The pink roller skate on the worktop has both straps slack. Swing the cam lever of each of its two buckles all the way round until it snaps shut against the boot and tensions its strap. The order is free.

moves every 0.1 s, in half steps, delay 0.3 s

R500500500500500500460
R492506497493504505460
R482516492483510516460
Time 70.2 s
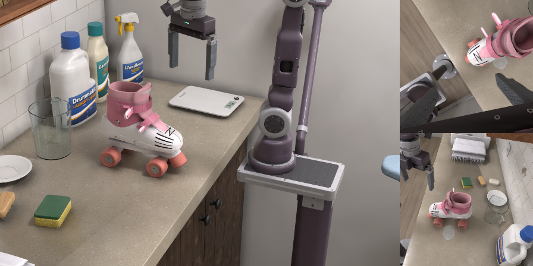C528 R501661650499600500423499564110e561600631

R474524489477514523500
R470524484477514527460
R468524481479514528460
R467524479480516530460
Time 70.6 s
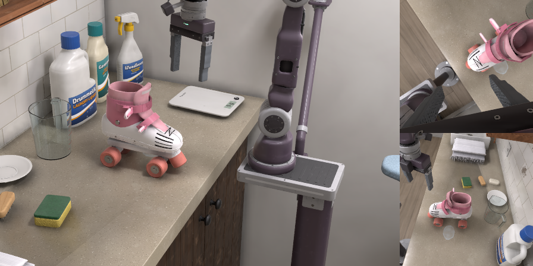C528 R497665648490599490427499568070e562600631

R467524479481516532460
R468524481483518533500
R468524481487520531460
R466522482488520529466
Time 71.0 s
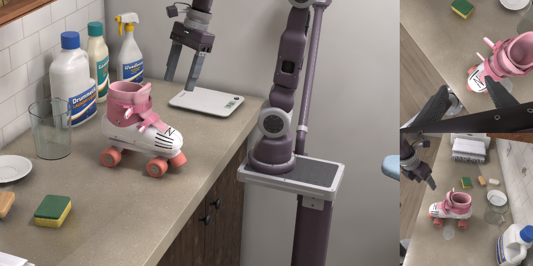C528 R490670644467592478435495576056e567600630

R467520483488522529500
R467522483490524528500
R470522484492528527500
R470522486495530524500
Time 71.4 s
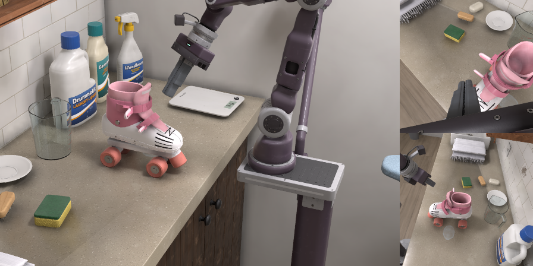C528 R483675640445580476449490586000e572601629

R471522488497532523500
R472522490500532520500
R473522492502534514500
R475522493503536512500
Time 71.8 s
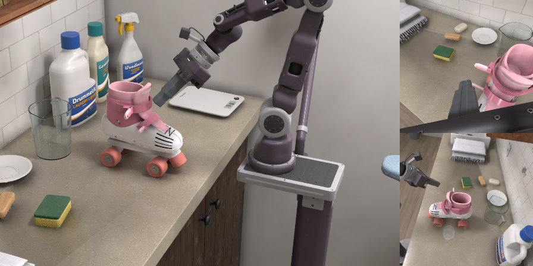C528 R477680637427568487471487595000e574602630

R476522495504538509500
R477522497506536504500
R479520502510536498500
R483520501512534493500
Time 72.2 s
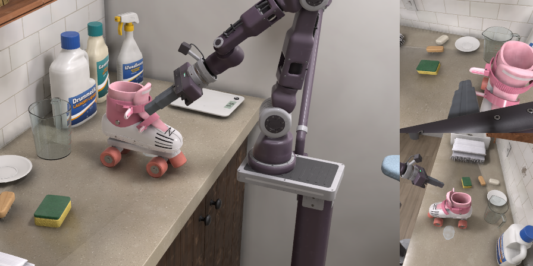C528 R471684636421560509498483599000e567600628

R487522501512534488500
R489520505515532483500
R490518506516528480500
R492516506517524478500
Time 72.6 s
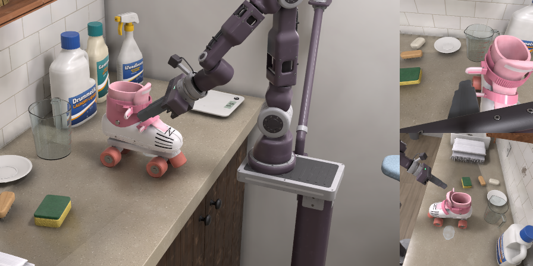C528 R467689636431562536525473593000e550600629

R495512504514518481500
hold
hold
hold
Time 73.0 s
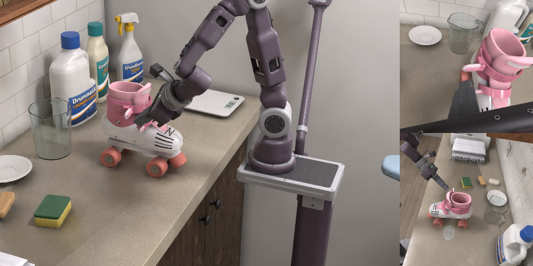C528 R466692637446566552533460585000e532603631

R467502509502498504500
R439504515502498506500
R443504504502498504500
R462502492
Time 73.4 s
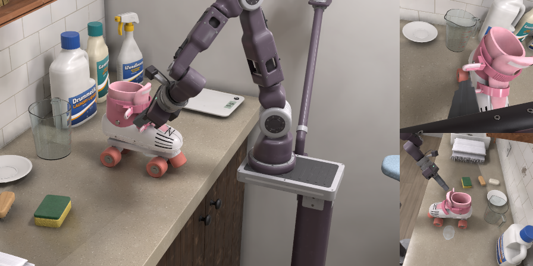C528 R464692638446566553534459585000e529604631

R473500503502498504500
R476500521
R473500529500498504500
R472500531502498504500
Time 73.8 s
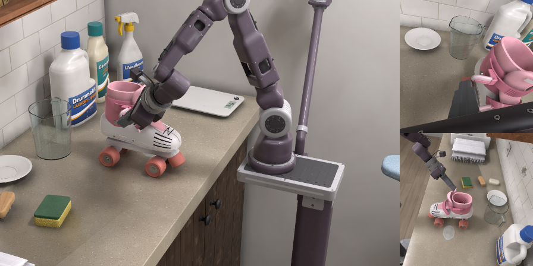C528 R454693639445564553534459585000e522606632

R480498536502498504500
R490500532
R489500494
R487504449
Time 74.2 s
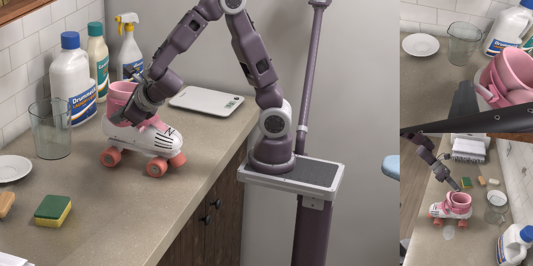C528 R449693645443563553534459585000e521607634

R524508432498502496500
R569514441498502494500
R597520457498502494500
R603530477498502494500
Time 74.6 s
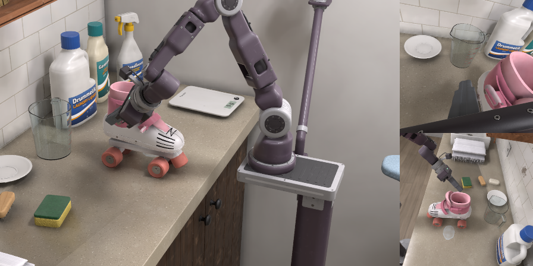C528 R449694638443563553534459585000e519608632

R594540508498504494500
R575544534498504494500
R545530529
hold
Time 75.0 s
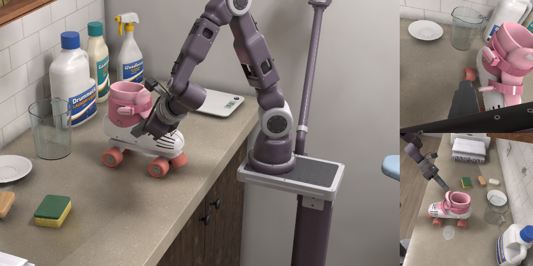C528 R469700634445565553534459585000e524606627

hold
hold
R473500507503498501500
R448500511502496504500
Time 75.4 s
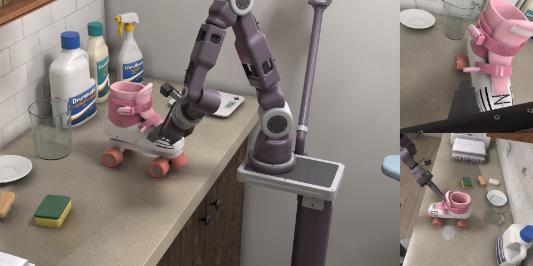C528 R475703637447566553534460585000e525605627

R452498500502496504500
R468496492502498504500
R476498504502498504500
R474502522502498504500
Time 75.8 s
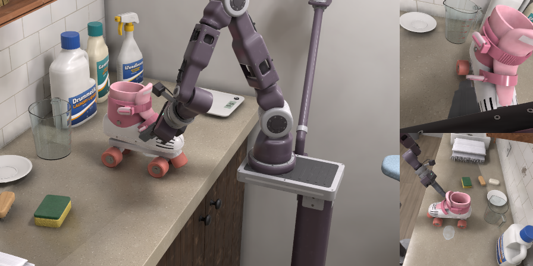C528 R467703638445565552533459585000e521607628

R473502529502498504500
R474502530502498504500
R480504534
R490504532501500502500
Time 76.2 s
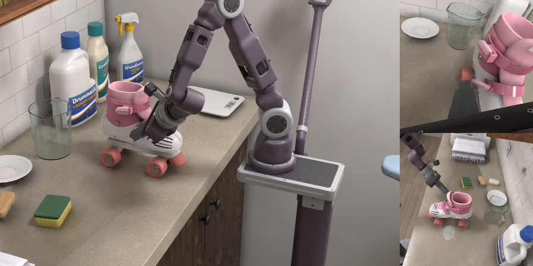C528 R462703641443563552533459585000e518608629

R491498504501500502500
R485488465501500502540
R485464437501500502540e505498487
R488440425500500500540
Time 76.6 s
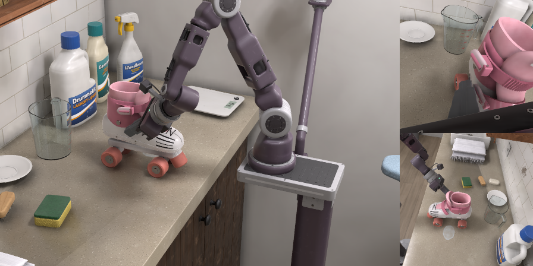C528 R458704646442562552533459585000e517608631

R500422426500500500540
R507416434500500500540
R511416443500498500540
R513426453500498500540
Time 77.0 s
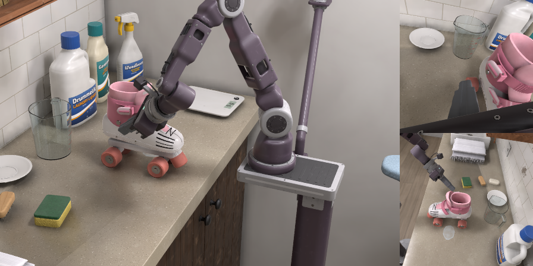C528 R457690630442562553533459585023e522606628

R508454473501500502540
R502484490501500502537
R500498500
hold
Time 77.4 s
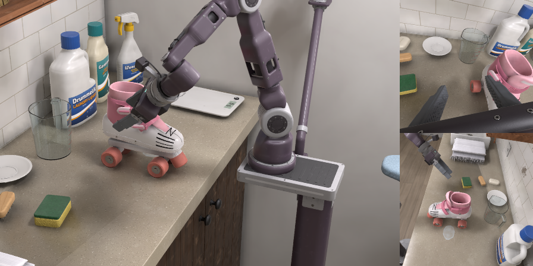C528 R459678622442562552533459585093e530604627

hold
hold
hold
hold
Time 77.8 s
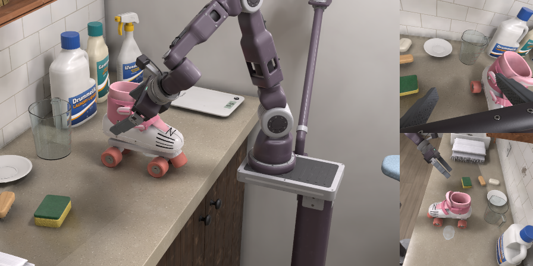C528 R459678622441562552533459585110e530603627

hold
hold
hold
hold
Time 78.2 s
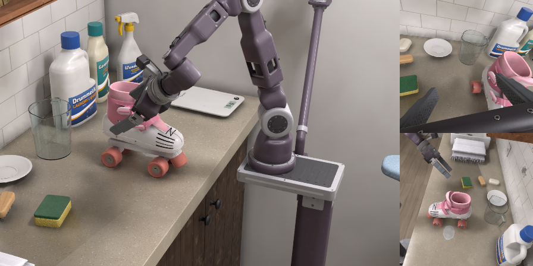C528 R459678622441562552533459585110e530603627

hold
hold
hold
hold
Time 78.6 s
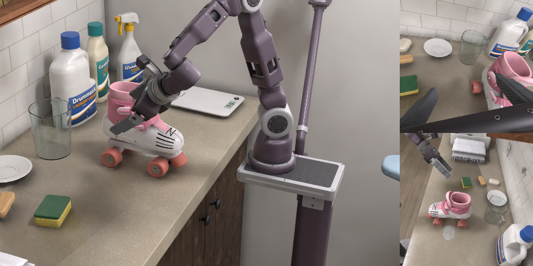C528 R459678622441562552533459585110e530603627

done
